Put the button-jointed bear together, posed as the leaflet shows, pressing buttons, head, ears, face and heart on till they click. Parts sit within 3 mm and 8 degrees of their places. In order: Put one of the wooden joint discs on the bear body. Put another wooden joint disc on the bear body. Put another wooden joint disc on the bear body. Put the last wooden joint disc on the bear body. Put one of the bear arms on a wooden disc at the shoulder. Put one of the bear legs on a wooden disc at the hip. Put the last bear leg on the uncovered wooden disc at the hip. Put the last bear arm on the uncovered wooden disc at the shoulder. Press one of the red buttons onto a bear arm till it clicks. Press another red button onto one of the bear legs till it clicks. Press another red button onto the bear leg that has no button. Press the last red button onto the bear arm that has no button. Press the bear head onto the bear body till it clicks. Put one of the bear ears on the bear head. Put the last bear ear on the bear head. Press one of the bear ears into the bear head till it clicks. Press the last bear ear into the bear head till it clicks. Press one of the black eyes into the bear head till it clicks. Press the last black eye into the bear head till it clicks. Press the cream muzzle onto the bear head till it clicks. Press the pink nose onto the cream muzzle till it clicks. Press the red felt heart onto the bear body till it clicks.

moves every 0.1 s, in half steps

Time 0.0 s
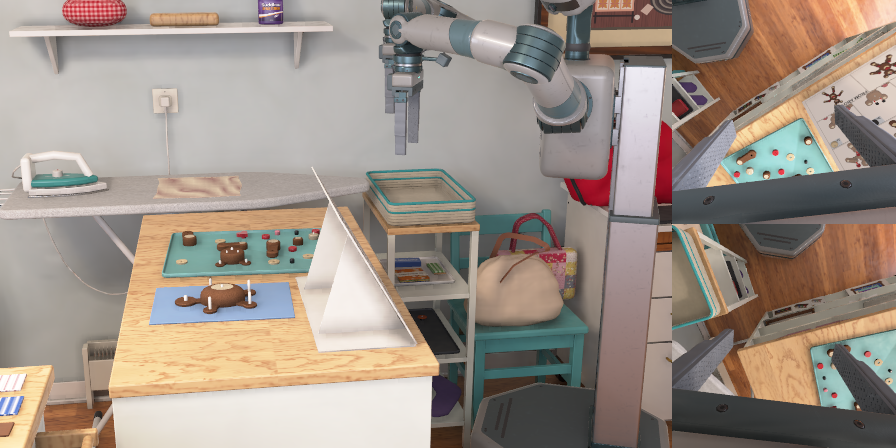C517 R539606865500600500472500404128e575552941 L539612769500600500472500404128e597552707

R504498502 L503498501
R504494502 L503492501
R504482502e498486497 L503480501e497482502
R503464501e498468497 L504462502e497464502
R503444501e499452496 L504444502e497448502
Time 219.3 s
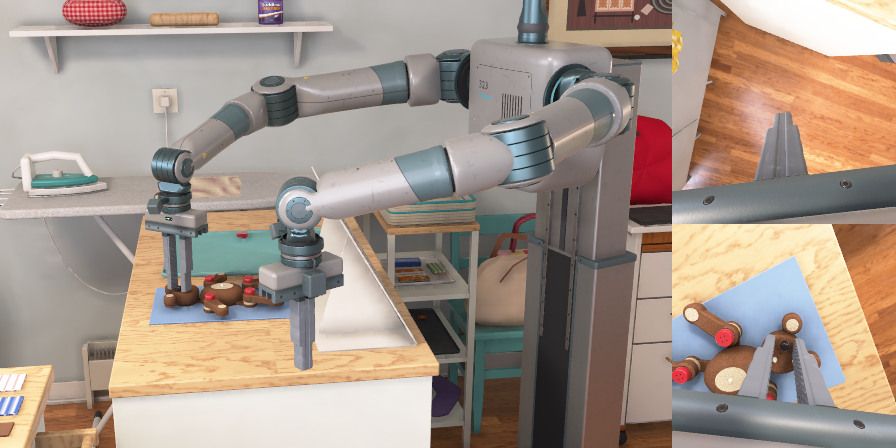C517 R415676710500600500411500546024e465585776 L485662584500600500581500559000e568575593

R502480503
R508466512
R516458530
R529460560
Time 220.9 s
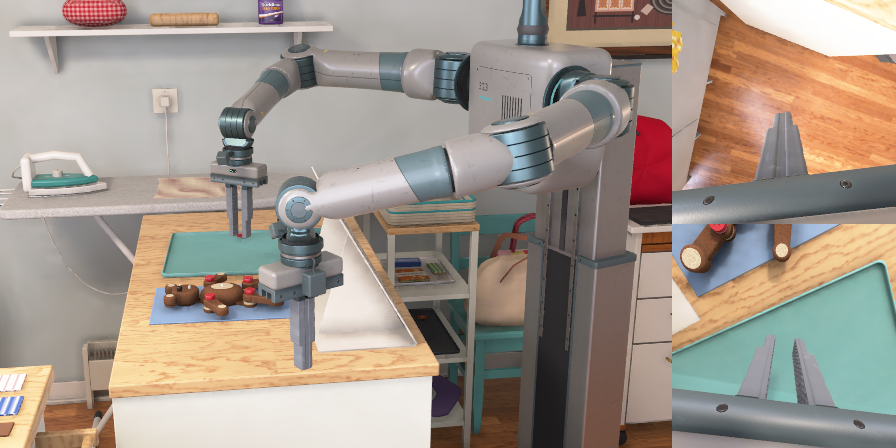C517 R443665773499600499411500545024e480574847 L485661584500600500581500559000e568576593

R563502629
R563504629
R563506629
R563506629
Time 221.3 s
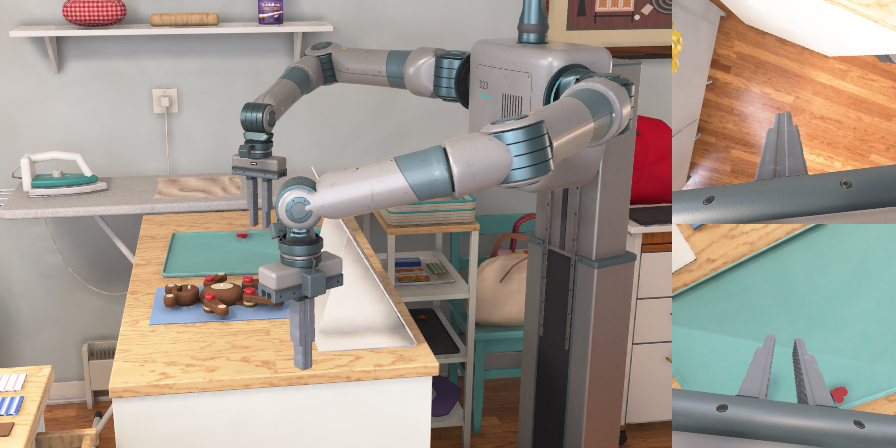C517 R453666795499600499411500545024e496575866 L485662584500600500581500559000e568576593

R560508628
R562510627
R562514627
R560518626
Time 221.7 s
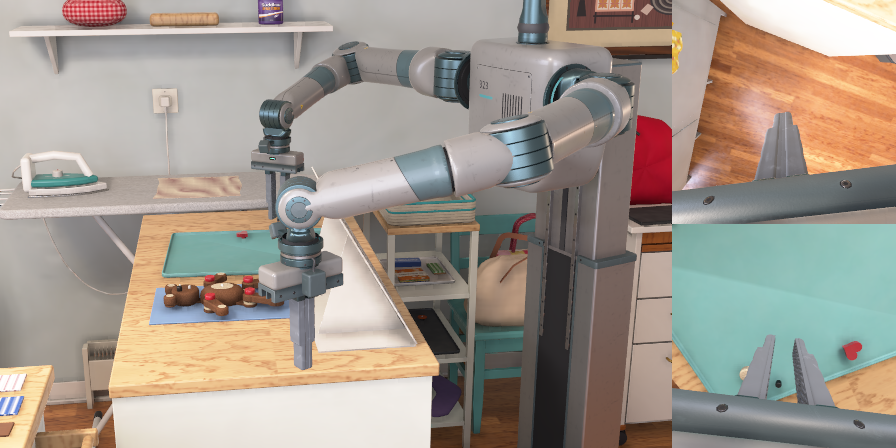C517 R463668817500600499411500545024e515576881 L485661584500600500581500559000e568576593

R559522620
R549526602e590506541
R538528574
R522524543
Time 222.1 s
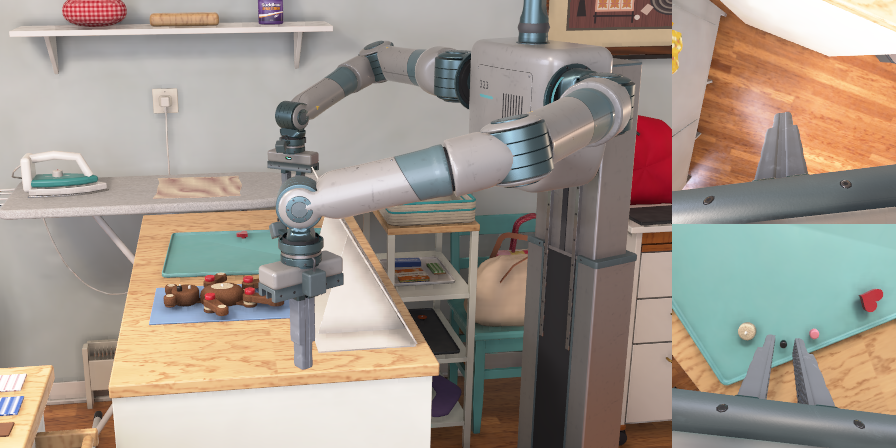C517 R471672835500600499411500545024e531577889 L485661584500600500581500559000e568576593

R512516521
hold
hold
hold
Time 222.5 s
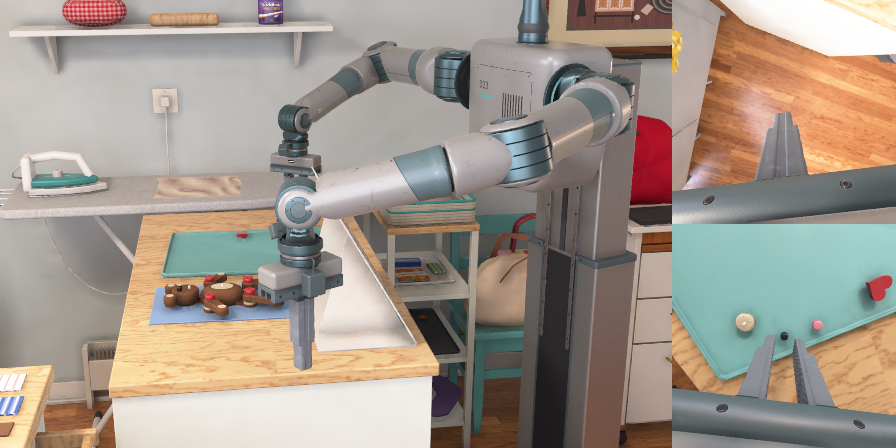C517 R472675837500600500411500545024e533577890 L485662584500600500581500559000e568576593

hold
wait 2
R502498496
hold
R502498496
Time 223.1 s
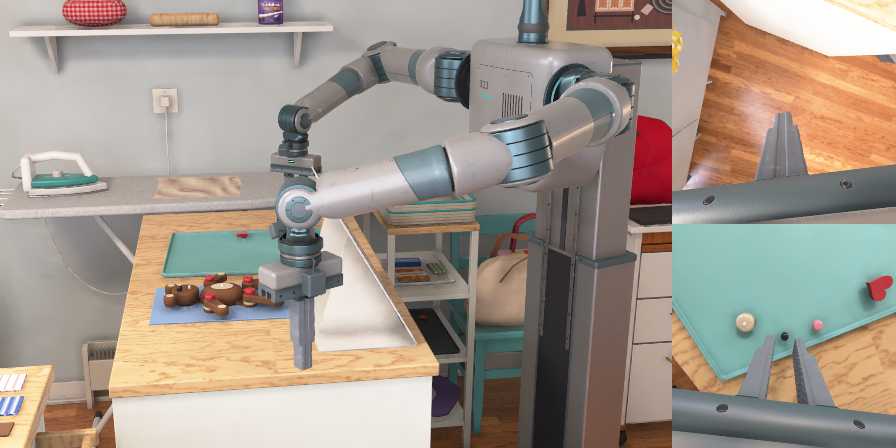C517 R472675837500600500411500545024e533577890 L485661584500600500581500559000e568576593

hold
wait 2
R502510499
R502522499
R502536499
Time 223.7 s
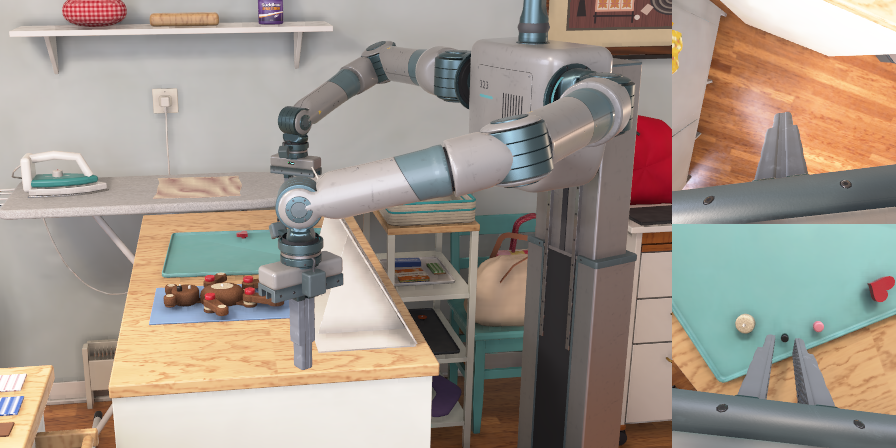C517 R472677837500600500411500545024e532577889 L485661584500600500581500559000e568576593

R500540500
R503538501
R503530501
R502518499
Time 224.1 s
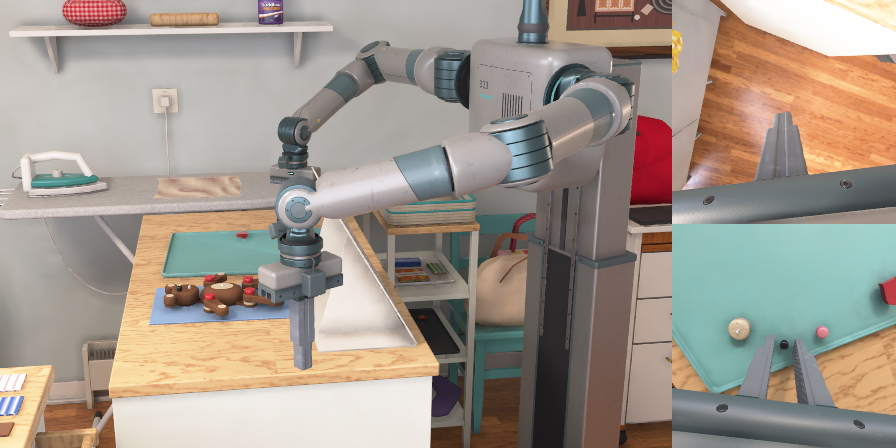C517 R472683837500600500411500545024e529577888 L485662584500600500581500559000e568576593

hold
hold
hold
R504496499500500500476
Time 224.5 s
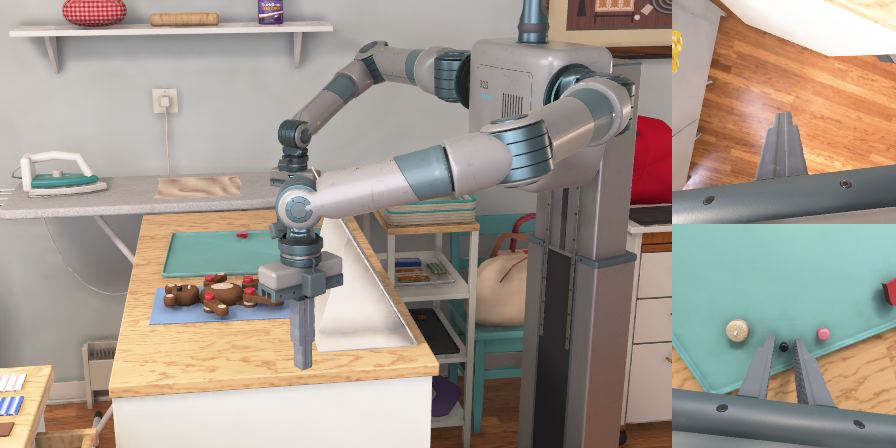C517 R472685837500600500411500545024e528577888 L485661584500600500581500559000e568576593

hold
hold
R502498499
R502494499
R502476499
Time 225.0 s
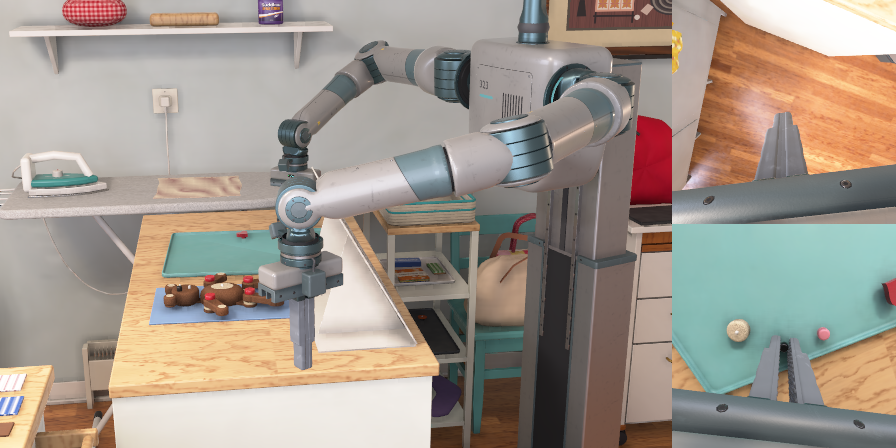C517 R472684837500600500411500545011e528577888 L485661584500600500581500559000e568576593

R499456496
R490444475500496500500
R479444451500492500500
R465452420500484500500
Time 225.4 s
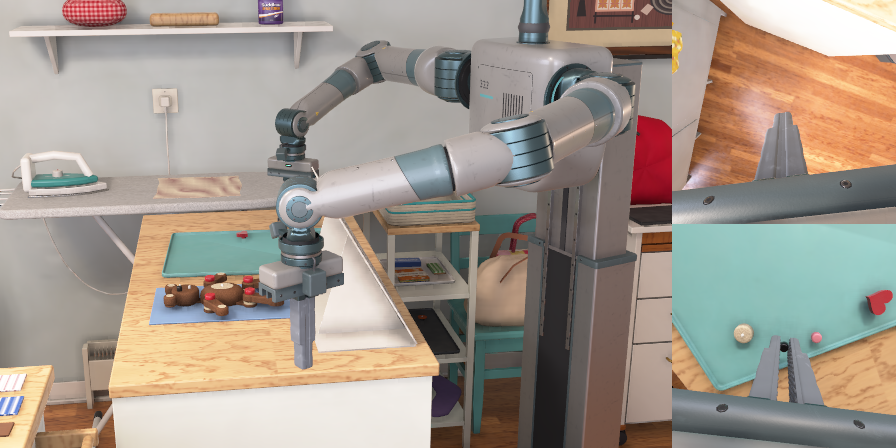C517 R470676832500600499410500543011e528577888 L485661584500600500581500559000e568576593

R453460399500478500500
R446468384500474500500
R445472378500474500500
R445476378500474500500
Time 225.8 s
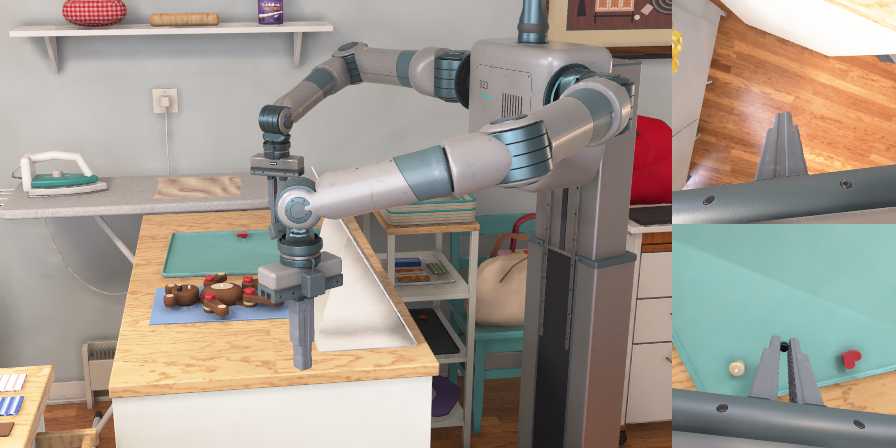C517 R461671813501600500404501529011e512576879 L485662584500600500581500559000e568576593

R445480378499474503500e387490415
R445482378499472503500
R445484378499472503500
R445484378500472500500
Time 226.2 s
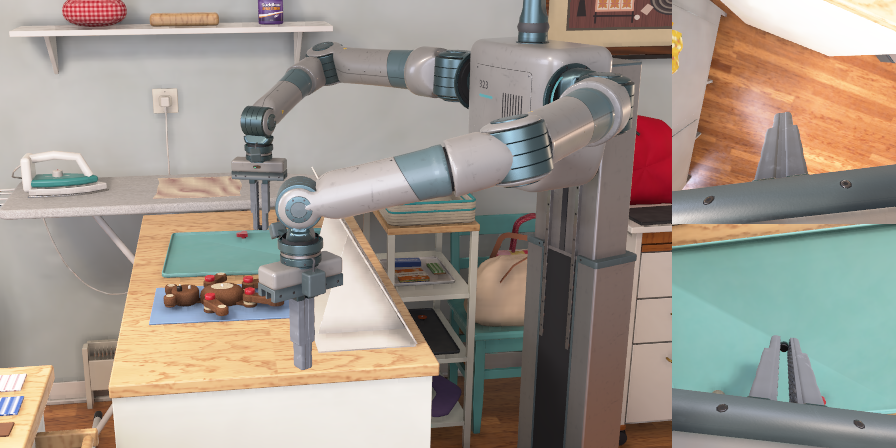C517 R451668793500600500401500514011e495575865 L485661584500600500581500559000e568576593

R443486377500472500500
R443488377498472501500e413492385
R445490378498474501500
R445490378499474503500
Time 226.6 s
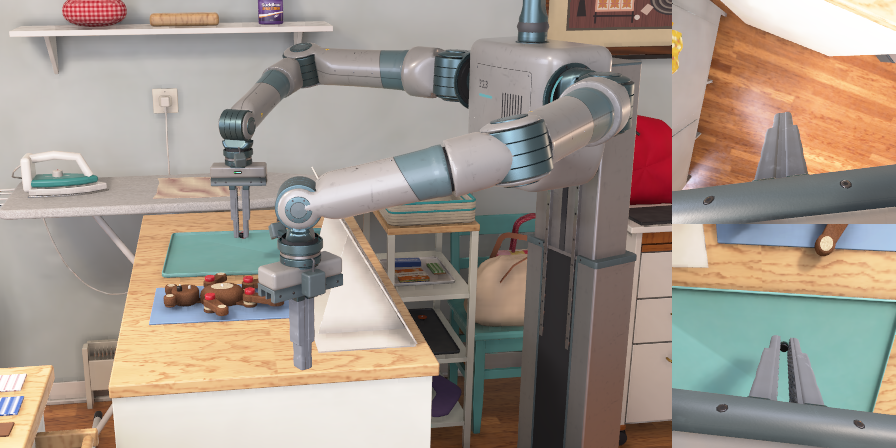C517 R441667772501600500400501498011e480573847 L485662584500600500581500559000e568575593

R445492378499474503500
R443494377499472503500
R445496378498472501500
R443498379498472501500
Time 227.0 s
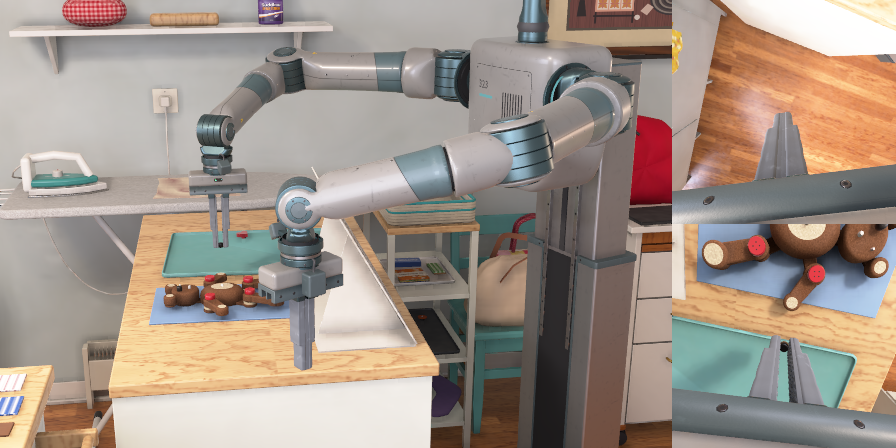C517 R431666751501600500402501482011e470574827 L485662584500600500581500559000e568575593

R443498379499474503500e462508364
R443502379499474503500e468508355
R446504380499472503500e474516354
R446510384499472503500
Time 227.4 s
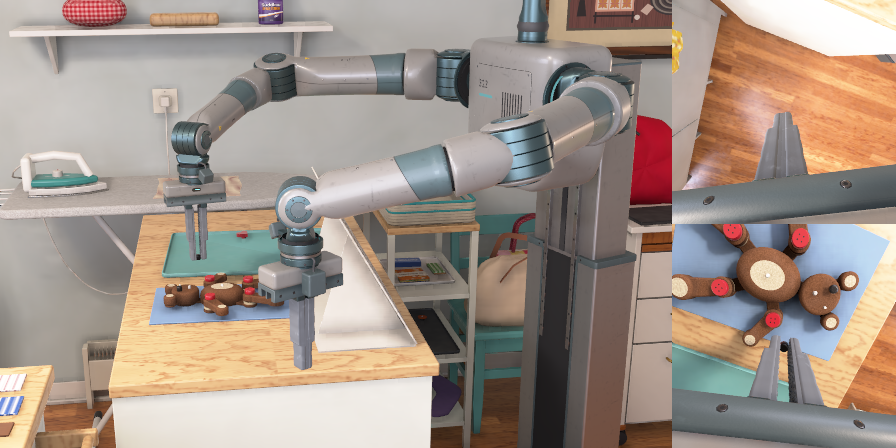C517 R421667731501600500406501466011e465575804 L485662584500600500581500559000e568575593

R451518395499474503500
R462522419499478503500
R476522446499484503500
R488518475
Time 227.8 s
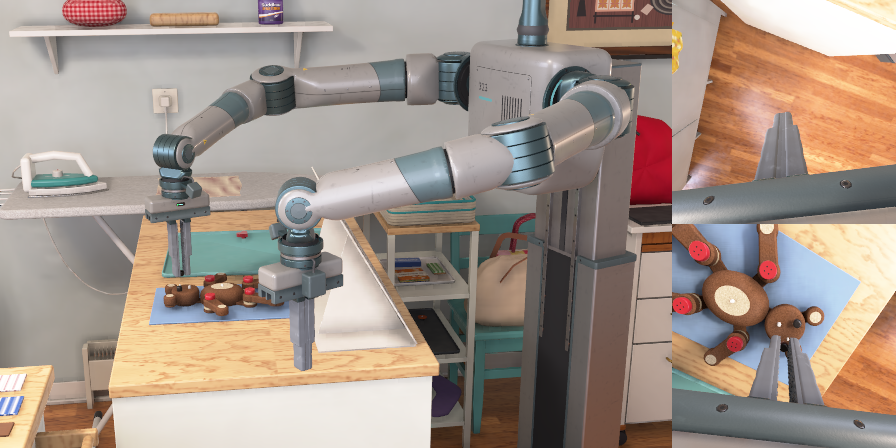C517 R415671717500600500411500455011e464580785 L485662584500600500581500559000e569576593

hold
hold
R501498502
hold
hold
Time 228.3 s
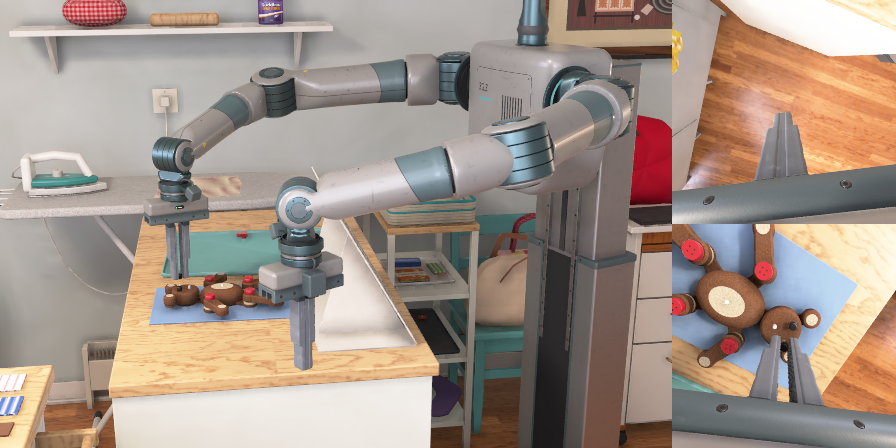C517 R414672717500600500411499454011e464581783 L485662584500600500581500559000e569576593

hold
hold
R502498503
hold
hold
R502498503
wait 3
R503506501
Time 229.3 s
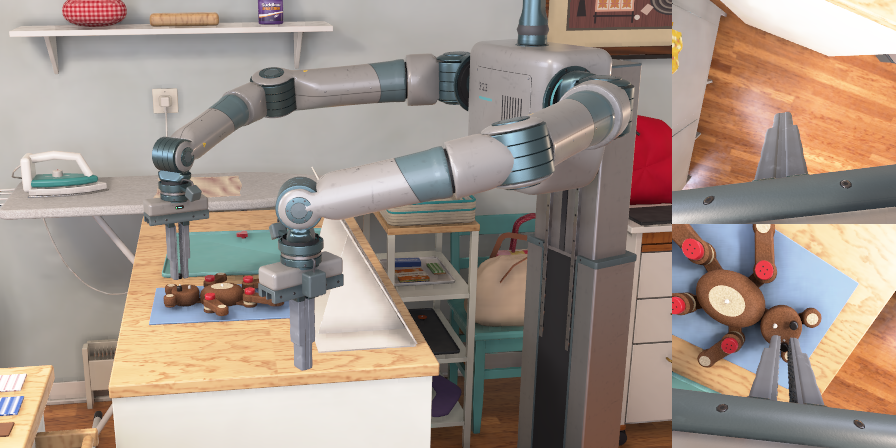C517 R414672717500600500411500454011e464581784 L485662584500600500581500559000e568576593

R501516502
R501520502
R502520503
R504520502e503512483
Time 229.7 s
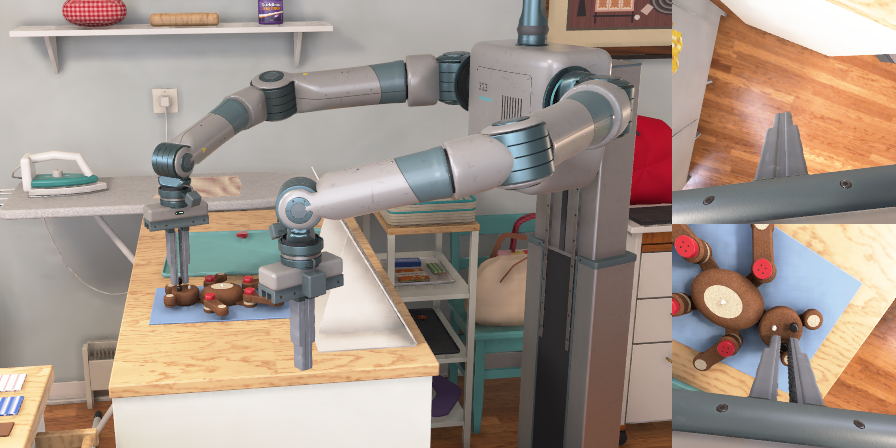C517 R414675717500600500411500454011e464583783 L485662584500600500581500559000e568576593

R504520502
R503520501
R503522501
hold
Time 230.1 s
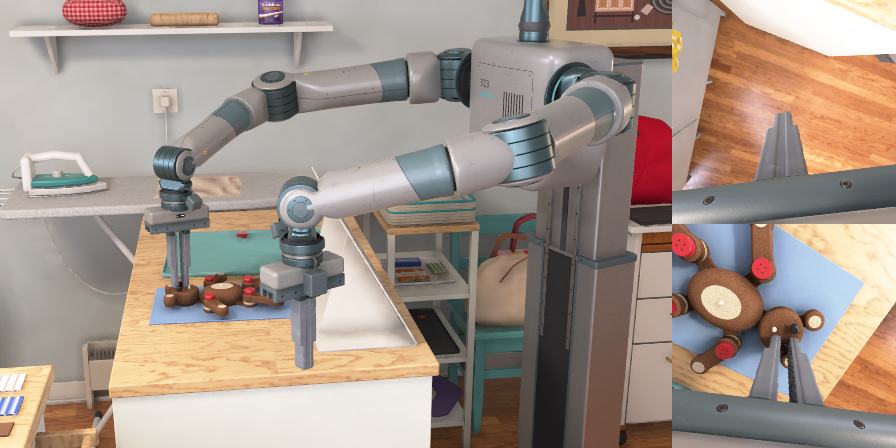C517 R414677717499600500411499454011e464583782 L485661584500600500581500559000e568575593

hold
R504508502
R504496502
R504492502
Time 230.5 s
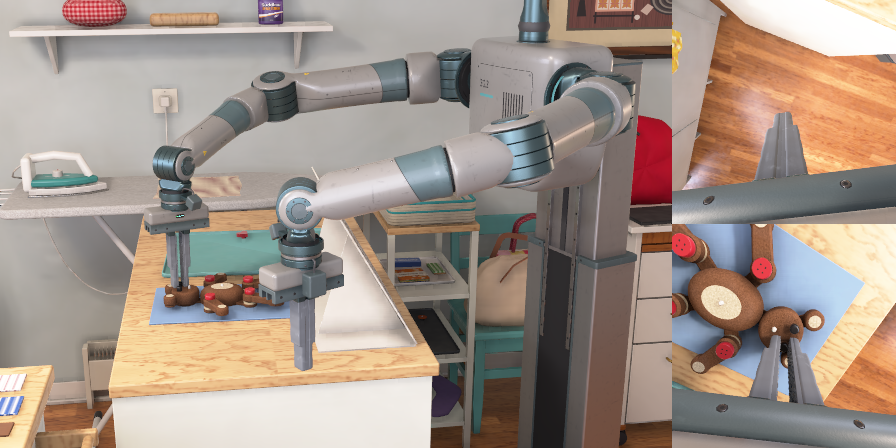C517 R414677717499600500411499454011e464583782 L485662584500600500581500559000e568576593

R504488502
hold
R504488502
hold
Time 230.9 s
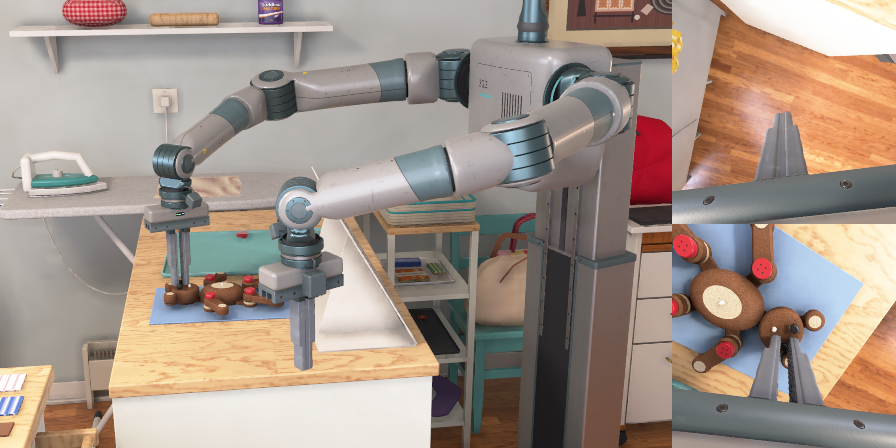C517 R414675717499600500411499454011e464582783 L485662584500600500581500559000e568575593

hold
hold
R501502502
R501504502
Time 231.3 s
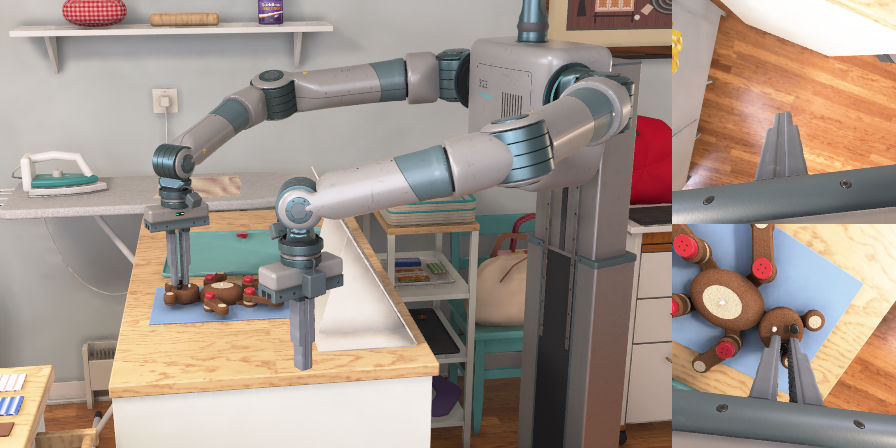C517 R414676717500600500411500454011e464582783 L485662584500600500581500559000e568575593

hold
R503500501
hold
hold
R504498502500500500527
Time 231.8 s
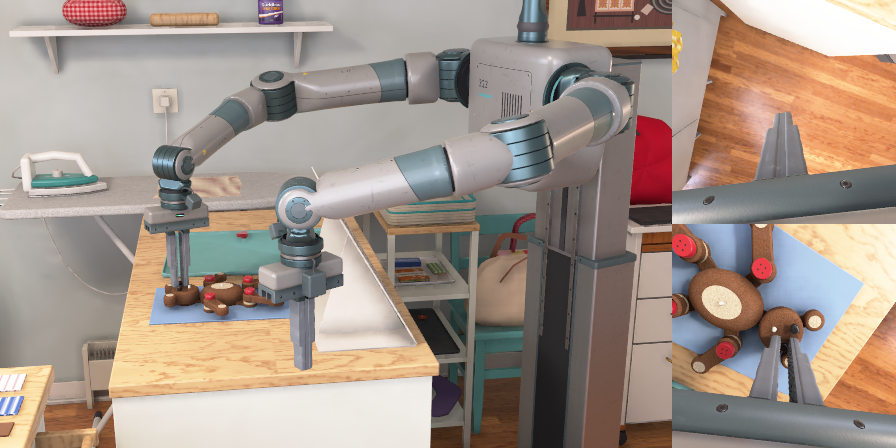C517 R414676717500600500411499454012e464583782 L485662584500600500581500559000e568575593

hold
hold
hold
R501490502
R501478502
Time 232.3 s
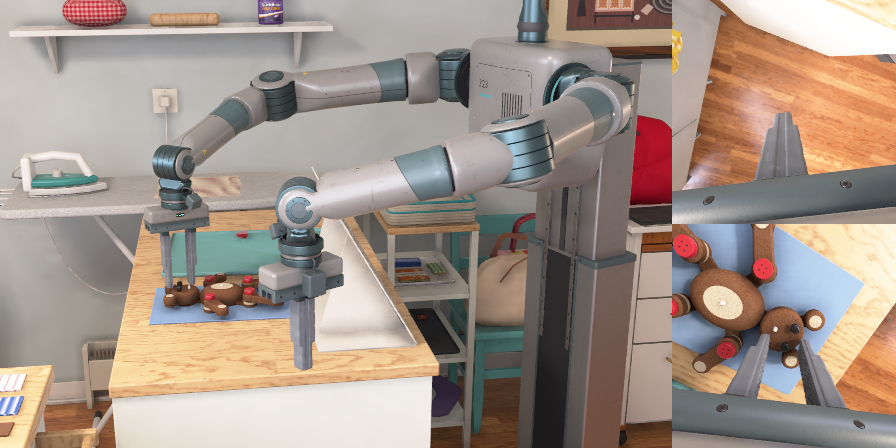C517 R414676717500600500411500454038e464583782 L485662584500600500581500559000e568575593

R507466510500502500500
R518460527500506500500
R535462551500514500500
R551466579500522500500
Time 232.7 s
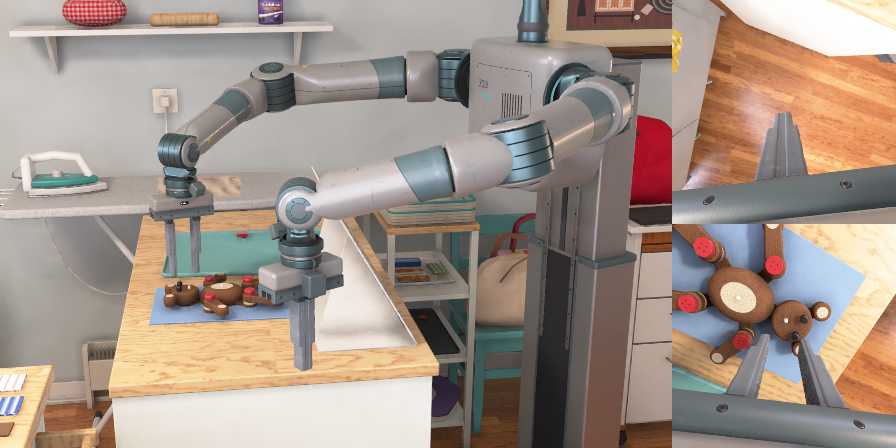C517 R417670722499600500409499459038e464579789 L485662584500600500581500559000e568575593

R564472599499528498500
R570478612499532498500
R574484614501532497500
R575488616501532497500e527482622
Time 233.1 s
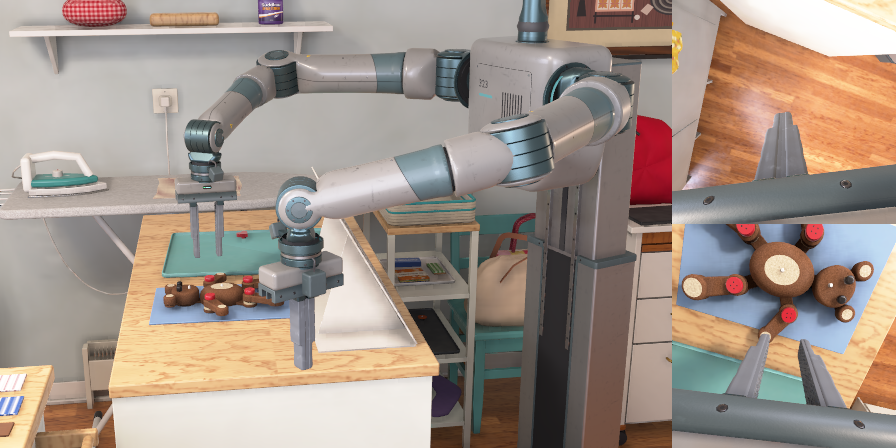C517 R428666740499600500403499475038e466574811 L485661584500600500581500559000e568575593

R577492614501532497500e532486619
R575492616501534497500e538490617
R577496617501534497500e544496615
R575498616502534499500e552496612 Le492504506
